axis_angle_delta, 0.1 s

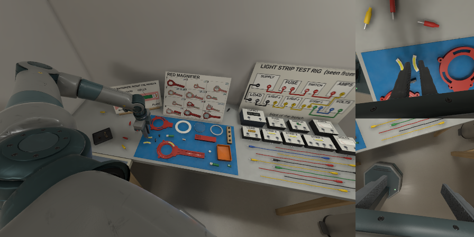R 450 -426 430, 0 0 -100, 0 -100 0, 128. L 409 461 44, 0 0 -100, 92 39 0, 19. Base. Head 33 50. Camera 119 42 756, 54 35 -77, 55 -84 0

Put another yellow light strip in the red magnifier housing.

right position: 0.0 0.0 0.0; rotation: 0.34 -0.93 0.14 0.1
left position: 0.2 -0.4 -1.8; rotation: 0.08 0.01 1.00 1.5
base: 0.0 0.0 0.0
head: -0.1 0.0
